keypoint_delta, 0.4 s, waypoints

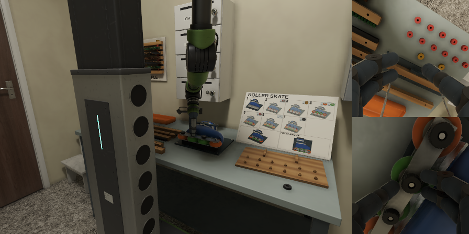R 82 342 946, 0 100 1, 3 -1 100, 25, tips 0 -22 146, 12 20 146, -12 20 146. L -422 148 1177, 0 100 0, -98 0 20, 28, tips 0 23 146, 12 -22 146, -12 -22 146. Base. Camera 426, -1 26 97, 100 3 0

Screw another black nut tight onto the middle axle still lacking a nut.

R500500501508500502492501492t500500500i500500500m500500500 L500500500495500501504500499t500500500i500500500m500500500
